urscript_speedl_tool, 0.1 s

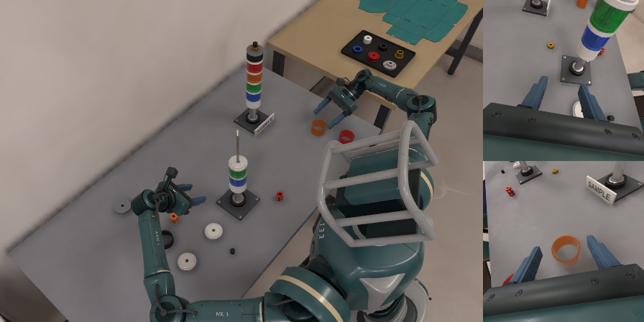R 315 1174 1111, -71 57 -41, -50 0 86, 78. L -142 1098 720, 55 62 56, 71 0 -70, 54. Base. Camera 1239, 0 79 61, 100 0 0

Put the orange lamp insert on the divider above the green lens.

speedl(in_tool([0.000, 0.000, 0.000, 0.00, 0.00, 0.00]), a=5) # right
rq_move(74) # right
speedl(in_tool([-0.207, -0.088, -0.013, 0.13, -0.10, -0.06]), a=5) # left
rq_move(130) # left
set_base([0.000, 0.000, 0.00])
